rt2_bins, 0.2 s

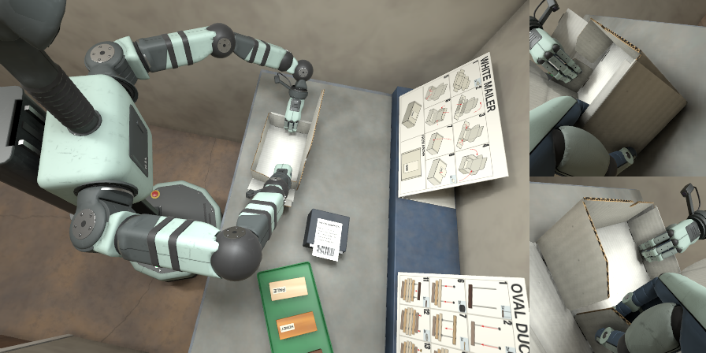R 508 -57 848, 21 -5 -98, 28 96 2, 0, tips 13 30 103, 17 40 104, 4 40 103, -10 44 100. L 577 166 832, 2 -6 -100, 36 93 -5, 4, tips 13 -35 102, 18 -51 105, 3 -53 104, -10 -54 102. Base. Camera 347 -388 1744, 11 37 -92, 99 -16 5

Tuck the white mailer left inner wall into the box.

0 128 128 128 128 128 128 255 129 114 133 129 139 134 128 131 129 128 129 128 128 128 128 111 109 125 255 127 134 131 128 125 130 129 126 129 128 128 128 128 128 128
